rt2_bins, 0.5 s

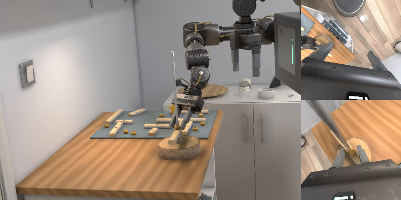R 567 106 108, 49 51 -71, 73 -69 0, 39. L 342 260 321, 0 0 -100, -34 94 -1, 110. Base. Camera 639 1719 611, 1 -97 -24, -100 1 -8

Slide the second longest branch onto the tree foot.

0 111 79 147 128 128 110 164 128 128 128 128 128 128 0 128 128 128
